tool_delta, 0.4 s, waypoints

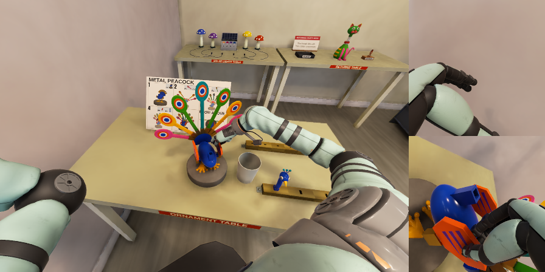R 63 479 467, -15 91 39, -95 -4 -30, 4, tips 12 32 105, 18 48 105, 4 48 105. L -591 78 71, -69 20 69, 67 -17 72, 81, tips 13 10 103, 18 -89 104, 3 -89 105. Base. Head -28 43. Camera 649, 0 68 73, 100 0 0

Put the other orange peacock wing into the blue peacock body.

R500500501500500500505t500497500i500502500m500502500 L500500500500500500500 B500500500
